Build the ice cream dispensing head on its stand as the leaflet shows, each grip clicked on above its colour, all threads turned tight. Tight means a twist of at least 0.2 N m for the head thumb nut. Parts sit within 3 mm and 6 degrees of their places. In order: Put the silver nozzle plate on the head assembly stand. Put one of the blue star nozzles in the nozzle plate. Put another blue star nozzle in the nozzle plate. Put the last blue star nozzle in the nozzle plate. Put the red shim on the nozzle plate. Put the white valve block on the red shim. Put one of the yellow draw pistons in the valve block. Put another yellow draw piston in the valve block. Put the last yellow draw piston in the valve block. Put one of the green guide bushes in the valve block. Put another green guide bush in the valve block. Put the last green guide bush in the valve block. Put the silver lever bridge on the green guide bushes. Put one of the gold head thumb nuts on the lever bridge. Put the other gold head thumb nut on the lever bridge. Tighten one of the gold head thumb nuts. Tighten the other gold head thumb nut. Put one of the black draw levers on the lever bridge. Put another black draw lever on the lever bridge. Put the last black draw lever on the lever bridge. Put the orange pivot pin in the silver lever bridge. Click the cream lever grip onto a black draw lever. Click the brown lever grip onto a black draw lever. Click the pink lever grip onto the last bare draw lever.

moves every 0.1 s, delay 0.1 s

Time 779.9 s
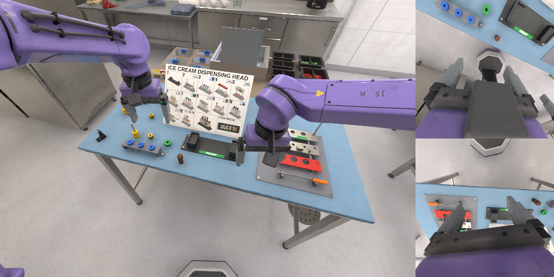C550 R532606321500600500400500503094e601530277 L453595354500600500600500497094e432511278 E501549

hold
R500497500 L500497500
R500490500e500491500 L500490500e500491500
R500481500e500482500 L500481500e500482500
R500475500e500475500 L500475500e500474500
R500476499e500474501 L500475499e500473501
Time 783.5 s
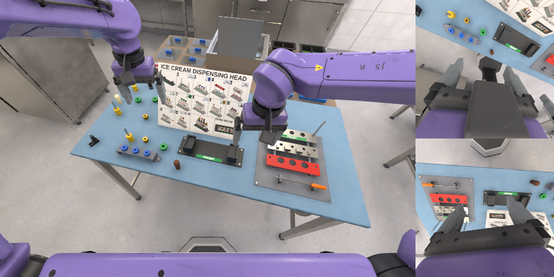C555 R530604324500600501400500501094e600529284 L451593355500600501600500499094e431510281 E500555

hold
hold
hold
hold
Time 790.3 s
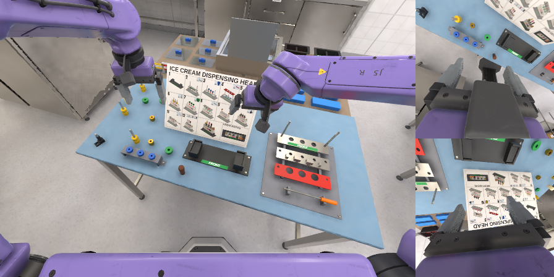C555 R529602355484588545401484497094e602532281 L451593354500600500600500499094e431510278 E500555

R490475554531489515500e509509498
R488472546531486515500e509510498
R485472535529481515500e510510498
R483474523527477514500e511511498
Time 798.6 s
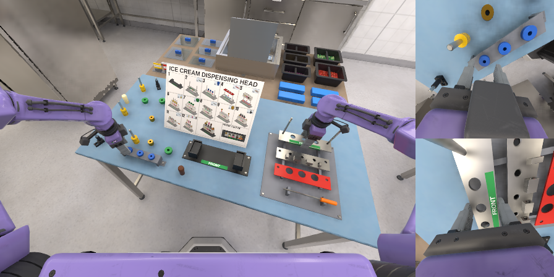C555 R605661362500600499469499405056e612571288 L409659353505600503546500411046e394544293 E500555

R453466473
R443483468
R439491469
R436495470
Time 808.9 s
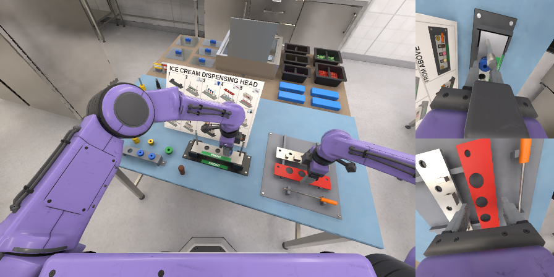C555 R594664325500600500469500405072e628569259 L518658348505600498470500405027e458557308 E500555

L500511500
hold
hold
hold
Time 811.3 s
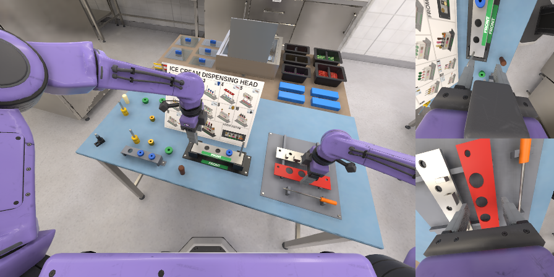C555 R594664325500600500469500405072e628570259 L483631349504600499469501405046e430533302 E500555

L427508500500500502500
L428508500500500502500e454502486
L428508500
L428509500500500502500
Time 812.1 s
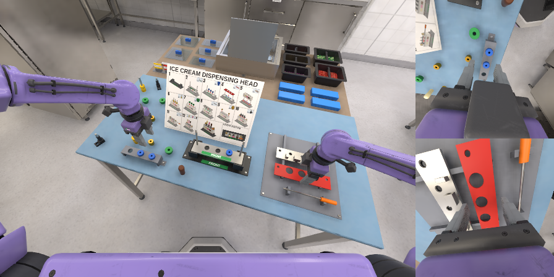C555 R594664325500600500469500405072e628570259 L436638350501600500470500405046e401534292 E500555

L465552501e488529509
L479550500e496527513
L490540500501500501500e501522513
L497525500
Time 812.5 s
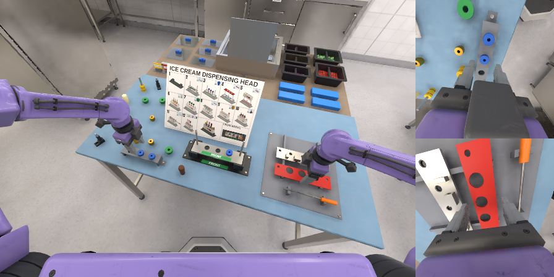C555 R594664325500600500469500405072e629570258 L425654350501600499470499405046e395542294 E500555

hold
hold
hold
L499508500
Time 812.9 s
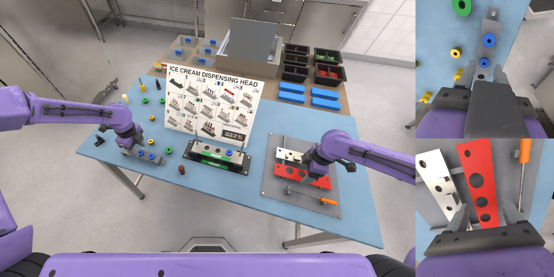C555 R594664325500600500469500405072e628570259 L424659350500600500470500405046e396546296 E500555

L499516501
L499520501
L500517500
L500510500
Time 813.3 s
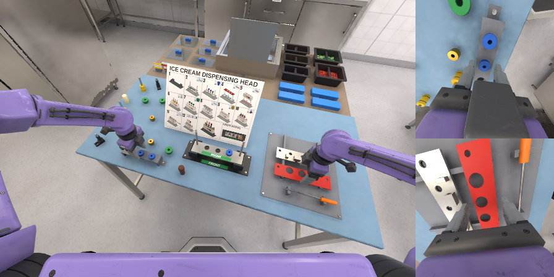C555 R594664325500600500469500405072e628570259 L424664350500600500470500405046e396548298 E500555

hold
hold
hold
L500500500500500500460
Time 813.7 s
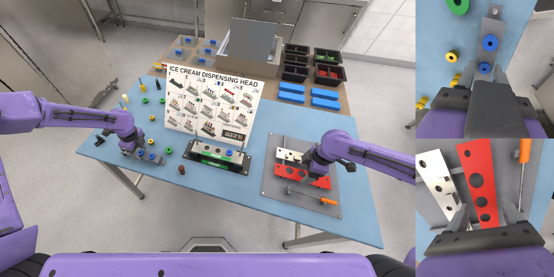C555 R594664325500600500469500405072e628570259 L424665350500600500470500405046e397550299 E500555

L500500500500500500460
L500500500500500500460
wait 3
L500488500
L501474500
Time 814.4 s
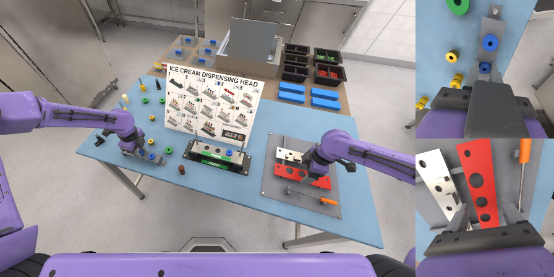C555 R594664325500600500469500405072e628570259 L424665350500600500470500405027e397550299 E500555

L505457500
L511447499
L524445500e505471487
L537450500e513474494
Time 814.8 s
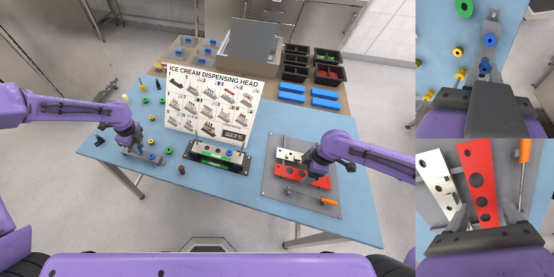C555 R594664325500600500469500405072e628570259 L425654350500600501470501405027e396543295 E500555

L551461501e523480503
L559471501
L564478501
L565480502
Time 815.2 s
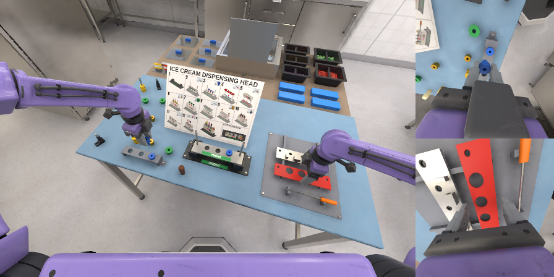C555 R594664325500600500469500405072e628570259 L440640350500600500470500405027e402535294 E500555

L565481501
L565481501
L565481501
L565482501e541499509
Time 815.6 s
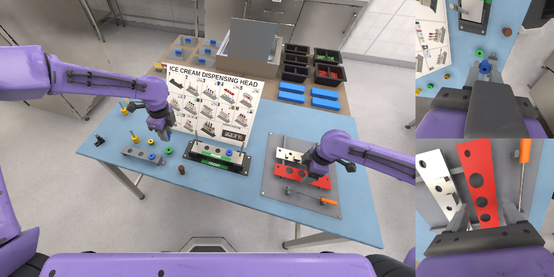C555 R594664325500600500469500405072e628570259 L461633351500600500470500405027e416531298 E500555

L566485501e542503509
L566489501e544506509
L566499501e547512510
L564510501e548518511
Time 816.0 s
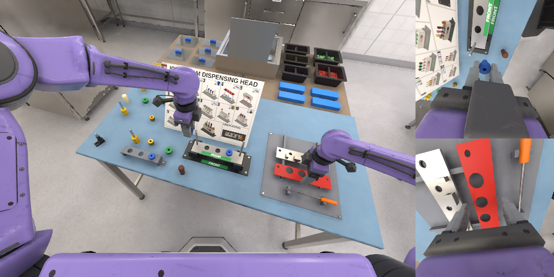C555 R594664325500600500469500405072e628570259 L483628351499600500470500405027e431531301 E500555

L556528500
L547541501
L532553500
L520557501
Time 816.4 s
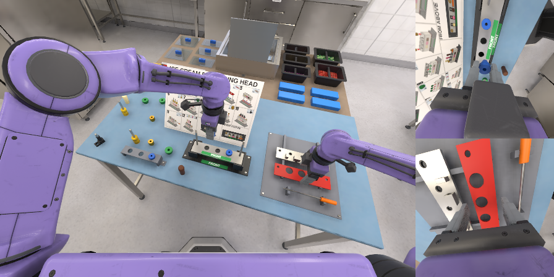C555 R594664325500600500469500405072e628570259 L503634351499600500470499405027e446539305 E500555

L510551501
L503540501
L500524500
hold
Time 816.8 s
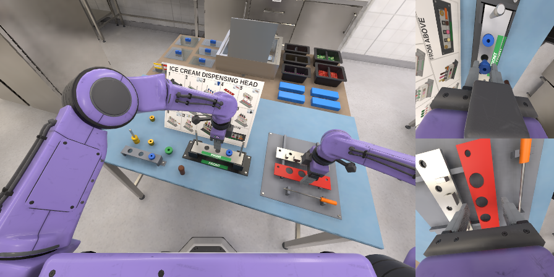C555 R594664325500600500469500405072e628570259 L509651351500600500470500405027e454550307 E500555

hold
hold
hold
hold
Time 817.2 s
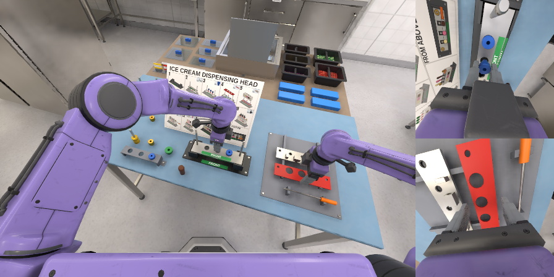C555 R594664325500600500469500405072e628570259 L508654351500600500470500405027e454552308 E500555

hold
L499503501
L499506501500500501500
L499509501
L499510501
L499512500
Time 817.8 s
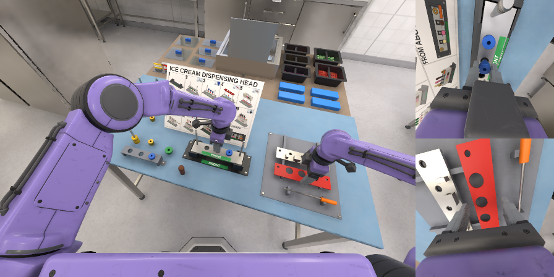C555 R594664325500600500469500405072e628570259 L508656351499600500470500405027e455553308 E500555

L499514499
L500514499
L500511500
L500507500
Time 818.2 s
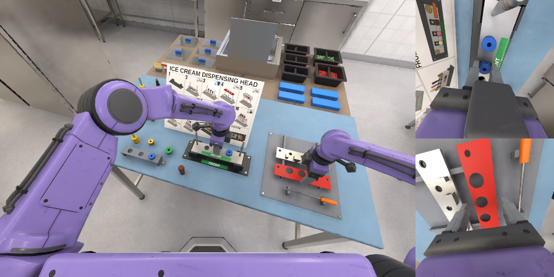C555 R594664325500600500469500405072e628570259 L508660351499600500470500405027e456556309 E500555

L500503500
hold
hold
L500501500500501500512
hold
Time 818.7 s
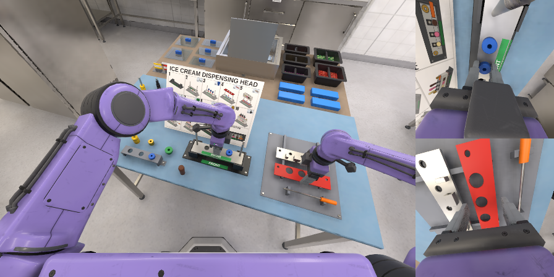C555 R594664325500600500469500405072e628570259 L508662351499600500470500405027e456557309 E500555

hold
hold
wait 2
L499487500
L498472500
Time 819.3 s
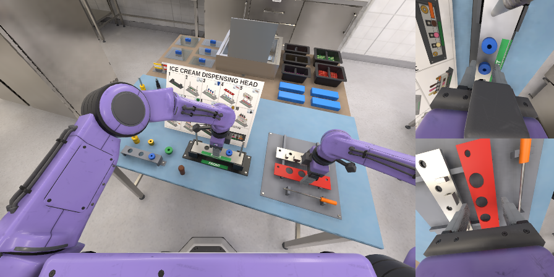C555 R594664325500600500469500405072e628570259 L508662351499600500469500405039e456557309 E500555

L495453500e485469495
L489442499
L477438498499499500500
L464442497499499500507
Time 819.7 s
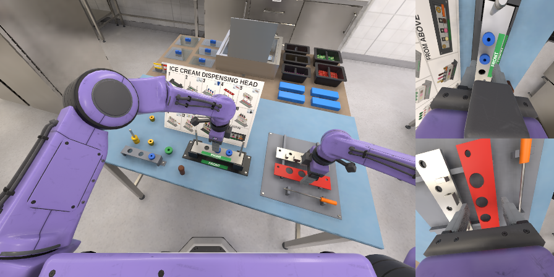C555 R594664325500600500469500405072e628570259 L507649351499600501469500405039e452548307 E500555

L450455495
L439470495
L432485494
L429497494e445486488
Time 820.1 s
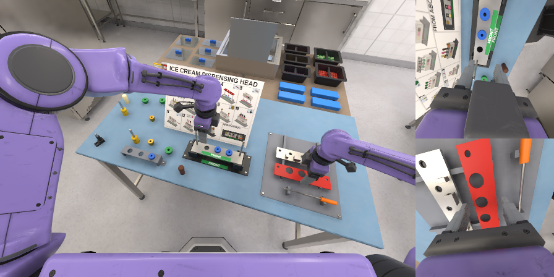C555 R594664325500600500469500405072e628570259 L493633350500600500470500405046e439534303 E500555

L427504493499500500500
L427509493
L427511493
L429514493
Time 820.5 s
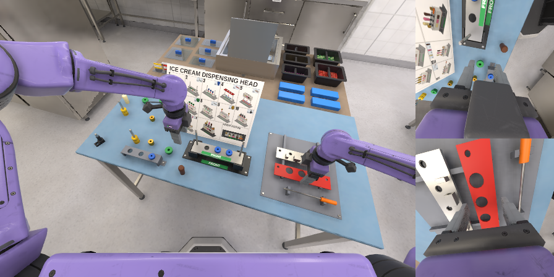C555 R594664325500600500469500405072e628570259 L469633348500600500470500405046e421530299 E500555

L434522493
L440533494
L452546495e474523502
L465554496
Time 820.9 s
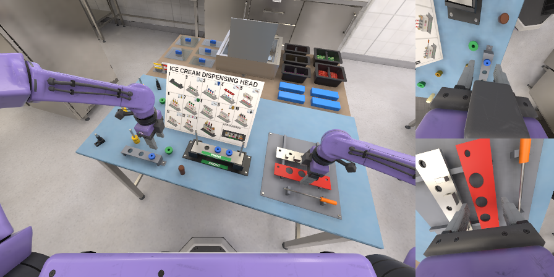C555 R594664325500600500469500405072e628570259 L447639347500600500470500405046e407532295 E500555

L479551497
L490541499500500500500
L497525500
hold
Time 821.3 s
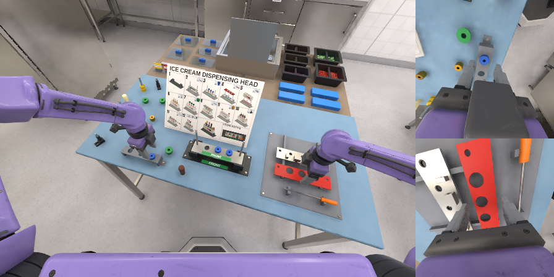C555 R594664324500600500469500405072e629570258 L438656345500600499470499405046e403541298 E500555

L500503500
hold
hold
L499508501501500500500
